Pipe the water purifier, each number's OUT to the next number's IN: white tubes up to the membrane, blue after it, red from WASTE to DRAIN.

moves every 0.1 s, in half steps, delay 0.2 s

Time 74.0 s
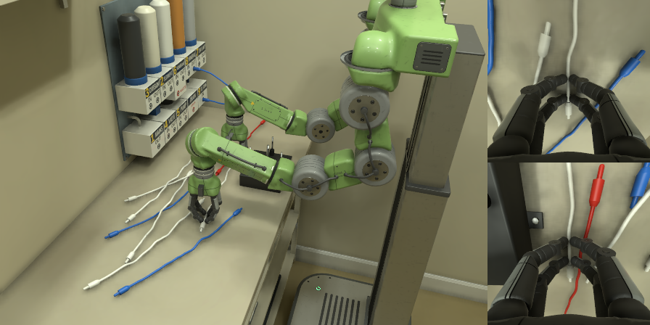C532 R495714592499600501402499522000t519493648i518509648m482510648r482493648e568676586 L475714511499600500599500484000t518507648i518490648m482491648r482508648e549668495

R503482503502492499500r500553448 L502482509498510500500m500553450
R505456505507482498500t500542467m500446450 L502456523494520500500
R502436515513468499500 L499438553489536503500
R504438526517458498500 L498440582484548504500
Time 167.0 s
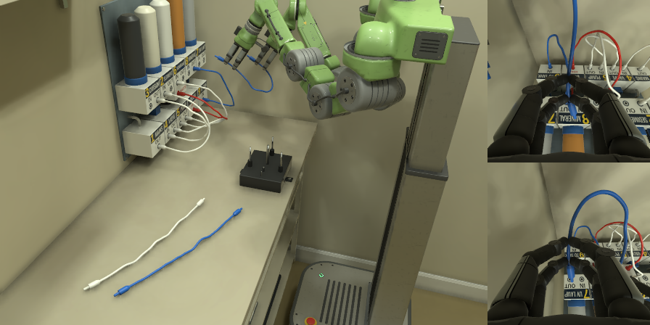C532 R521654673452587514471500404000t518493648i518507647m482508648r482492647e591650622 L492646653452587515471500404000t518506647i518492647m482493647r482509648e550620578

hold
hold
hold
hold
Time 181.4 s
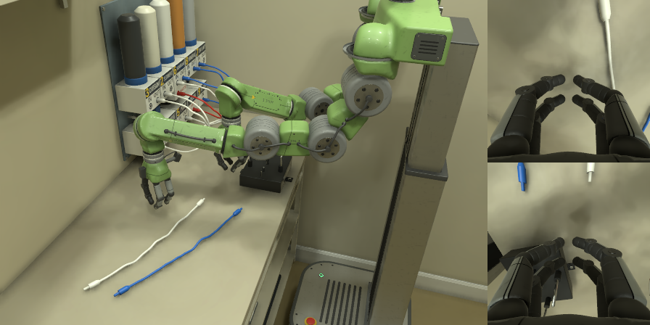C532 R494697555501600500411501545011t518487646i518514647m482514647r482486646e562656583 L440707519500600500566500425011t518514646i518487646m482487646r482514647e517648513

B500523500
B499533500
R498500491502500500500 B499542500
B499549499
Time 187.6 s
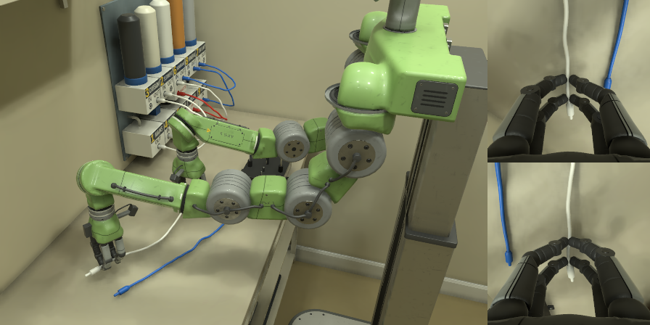C532 R464699524501600506404499527000t518493648i518507647m482508648r482492648e538654530 L420703460494600497560501420001t518507647i518490648m482492648r482508648e501649452

R503410571515450498500e498460510 L535454606493528511500e529486547
R502414573515452500500 L532458607495526511500
R503418577514454502500 L534460608495526511500
R508424583512454501500 L536462608495526511500
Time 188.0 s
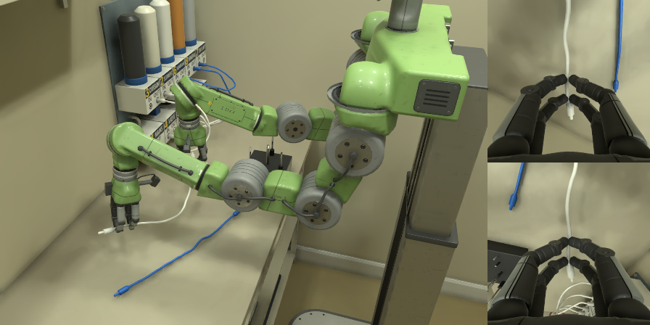C532 R465680538498599516401499490000t518493648i518507647m482508648r482492648e539643533 L427692481484599493542500409001t518507647i518490648m482492648r482508648e508647461

R510430589512456503500 L536462610497526512500
R513438596512458503500e518466534 L534466610497526512500e507498529
R513448602512458503500e515484537 L532468609499526512500
R512456606511458505500e508502541 L532468609499526512500e516482550
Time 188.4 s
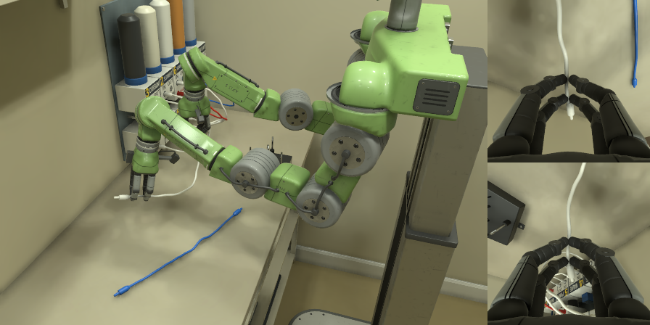C532 R465664556489597522409499458000t518493648i518507647m482508648r482492648e542635539 L433684504475597494524500403001t518507647i518490648m482492648r482508648e513646471

R511464610511458507500e507514547 L532470607499526512500e515472545
R511470610510460509500e503504528 L530466609501526513500e514474549
R512484608510460509500 L530470607501524513500
R504494604508460510500 L528468608501524513500
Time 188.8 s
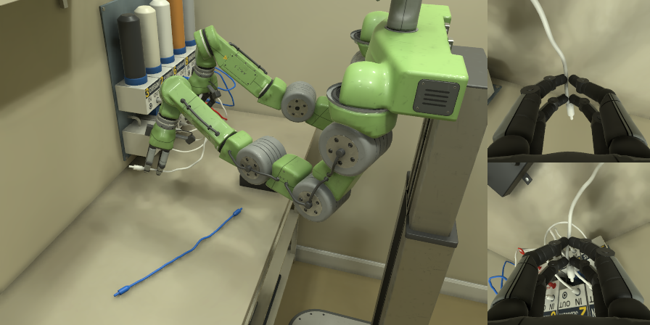C532 R467655579478595524426500433000t518493648i518507647m482508648r482492648e545636548 L439678527466594498505500400001t518507647i518490648m482492648r482508648e517642481

R496506596508460510500 L526470608503526513500
R484522585509462513500 L524470609503526511500
R474538568509464515500 L520470608503526511500
R467546547507466514500 L516472599503524511500
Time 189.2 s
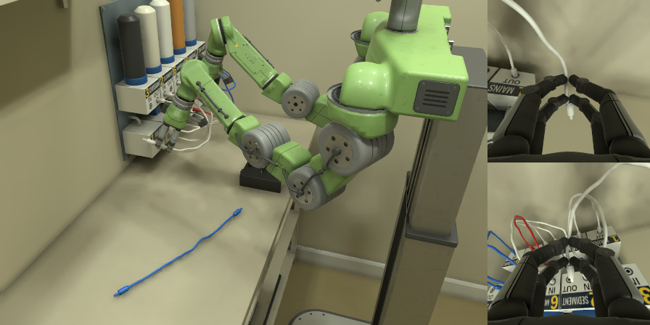C532 R467655600466592521448500414000t518493648i518507647m482508648r482492648e546640559 L444672551458590505487500401001t518507647i518490648m482492648r482508648e518638493

R466546526505472512500 L514478582504520509500
R473534510504482509500 L508482556504514507500
L504490524
R498502493501498502500
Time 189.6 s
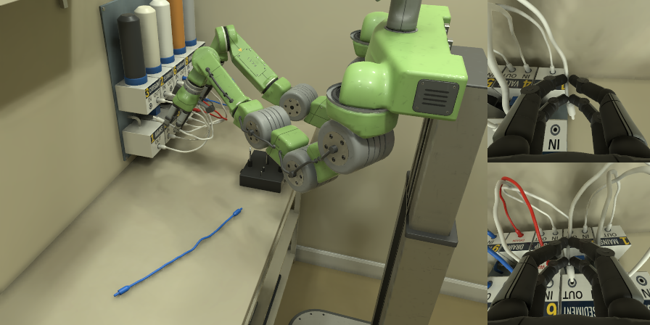C532 R460664610455588516467500406000t518493648i518507647m482508648r482492648e546645563 L447667570453588512474499404001t518507647i518490648m482493648r482508647e519633501

hold
hold
hold
hold
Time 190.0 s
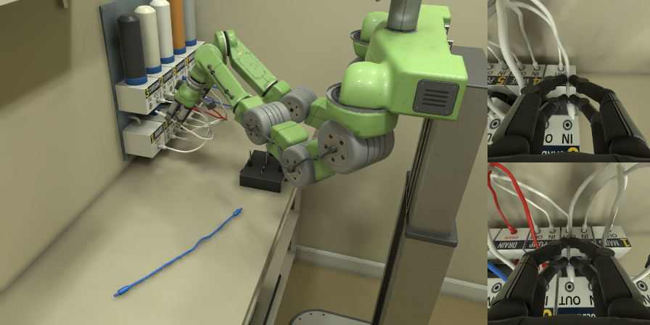C532 R458666610452587515471500404000t518493648i518507647m482508648r482492648e546647563 L447666573452587514471500404001t518507647i518490648m482493648r482508647e519632502

R501498494 L501500494
hold
R501498494 L500498494
hold
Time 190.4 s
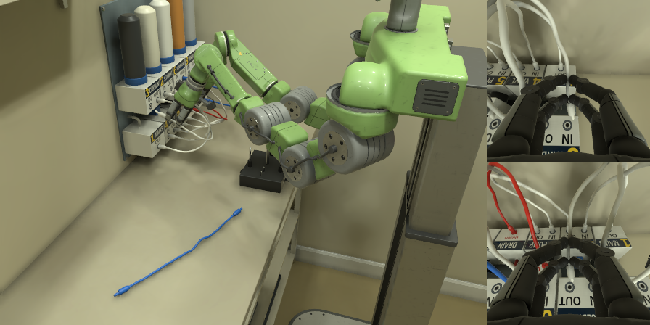C532 R458666610452587515471500404000t518493648i518507647m482508648r482492648e546647563 L447666573452587515471500404001t518507647i518490648m482493648r482508647e519632502

hold
L488494515
L476488531
L475484525
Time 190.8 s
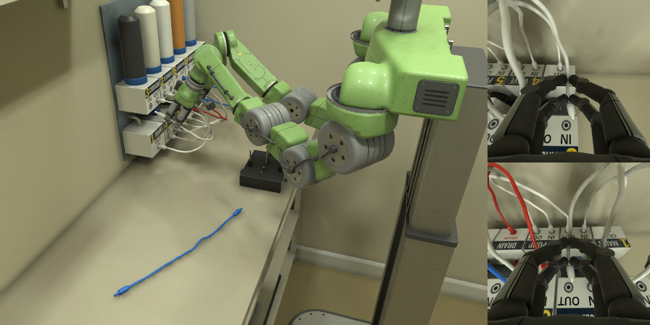C532 R458666609452587515471500404000t518493648i518507647m482508648r482492648e546647563 L447666573452587515471500404001t518507647i518490648m482493648r482508647e519632502

L484486506
L493482494
L499478489
L499474487
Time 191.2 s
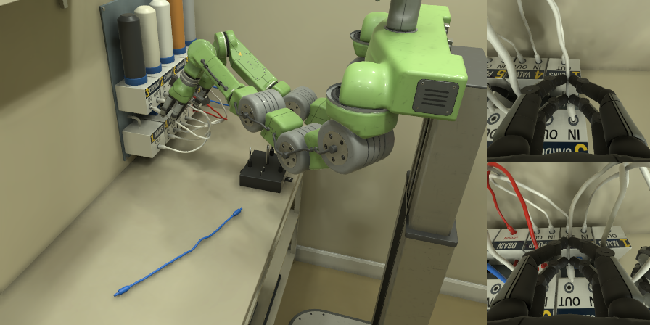C532 R458666610452587515471500404000t518493648i518507647m482508648r482492648e546647563 L442664578453587514471500404001t518507647i518490648m482493648r482508647e515624506

L495472488e495480497
L484472492501500502500
L473478493
L467488492
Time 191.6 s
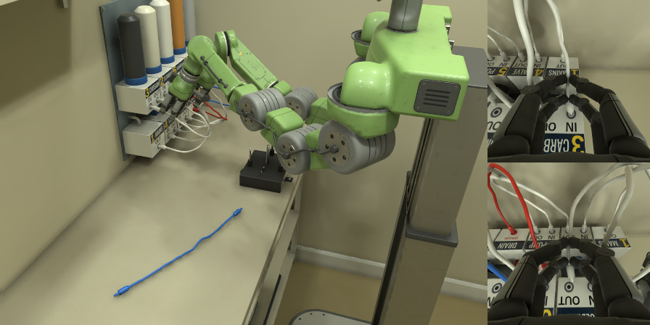C532 R459666610452587515470500404000t518493648i518507647m482508648r482492648e547646563 L443660576453587515470500404001t518507647i518490648m482493648r482508647e515621505

L467492494r500448451
L468492496
hold
hold
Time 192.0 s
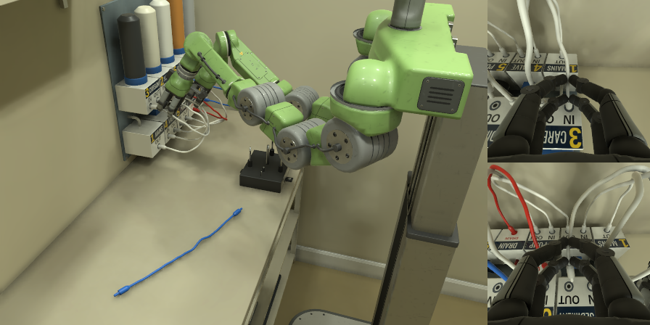C532 R459665609452587515471500404000t518493648i518507647m482508648r482492648e546646563 L440658576453587515470500405001t518507647i518490648m482492647r482508647e513619505

hold
Re495516505 L497498495e494492500
L512500495
L511500497
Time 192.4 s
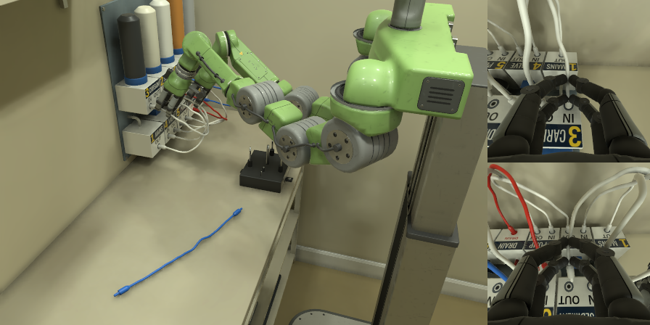C532 R459666609452587515471500404000t518493648i518507647m482508648r482492648e546647563 L440658576453587515470500405001t518507647i518490648m482493647r482508647e514619505

hold
hold
hold
hold
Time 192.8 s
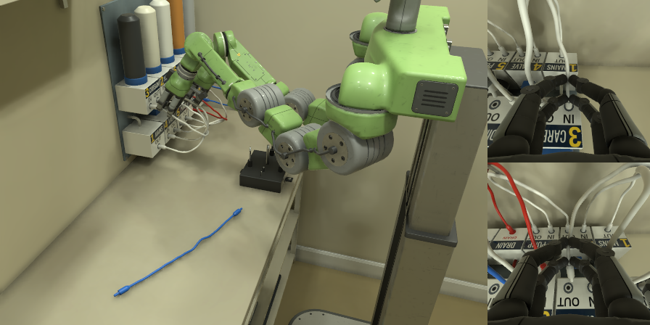C532 R458666609452587515471500404000t518493648i518507647m482508648r482492648e546648564 L441658576452587515471500404001t518507647i518490648m482493648r482508647e515620504

hold
hold
R503498497 Lt500464473i500550458m500548458r500452458
Lt500480488i500531481m500529481r500471481
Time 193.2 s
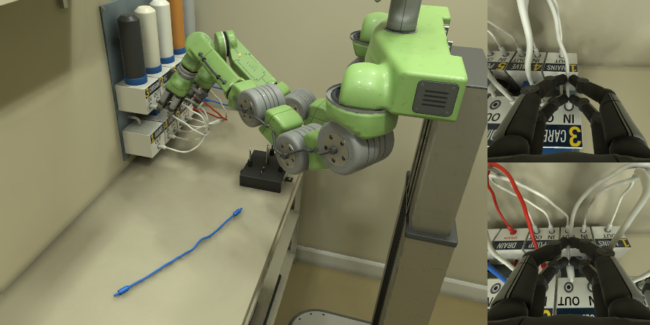C532 R458666610452587515471500404000t518493648i518507647m482508648r482492648e546648564 L441658576452587515471500404001t518507647i518490648m482493648r482508647e515620505

Lt500500497i500505496m500503496r500497496
Lt500506499i500496499m500494499r500505499
Lt500506499m500493499r500505499
Lt500505500i500495500r500505500
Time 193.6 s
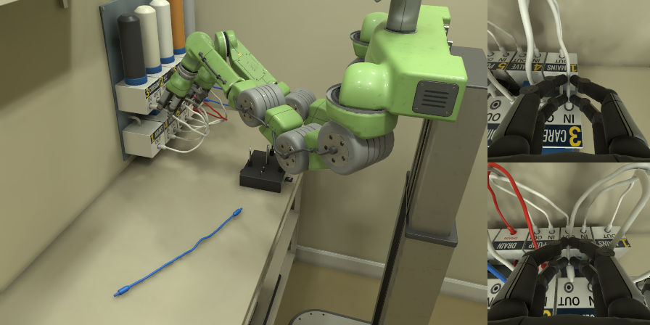C532 R458666609452587515471500404000t518493648i518507647m482508648r482492648e546648564 L441658576452587515471500404004t518510646i518490646m482491646r482510646e515620505

Lt500502500m500497500r500503500
Li500499500m500500501r500500501
L510480492t500499500i500501500m500501500r500499500
L524456488r500499500
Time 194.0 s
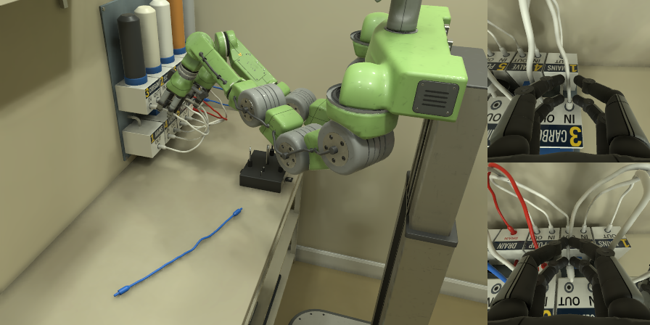C532 R459666610452587515470500404000t518493648i518507647m482508648r482492648e546648564 L442658576452587515471500404013t518515646i518486646m482486647r482515646e515620505

L543436476499488496500
Re498498501 L558430457497468489500e517472504
L565434438498450485500e516468502
L566448426499442481500e514472493
